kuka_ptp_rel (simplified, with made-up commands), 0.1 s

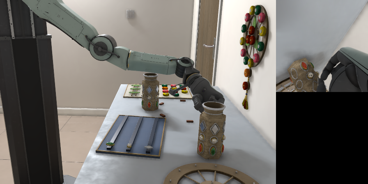R joints -52 46 38 -63 -61 -29, 698 440 108, 72 -67 -17, 51 68 -53, 3, tips 22 40 129, 25 70 131, 8 54 76, -14 52 67. Torso joints 644. Camera 1261 -188 431, -82 50 -29, 52 85 1

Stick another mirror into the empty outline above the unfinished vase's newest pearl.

PTP_REL {A1 0.03, A2 0.11, A3 -0.46, A4 -0.31, A5 0.34, A6 0.00}
GRIP(0.0)
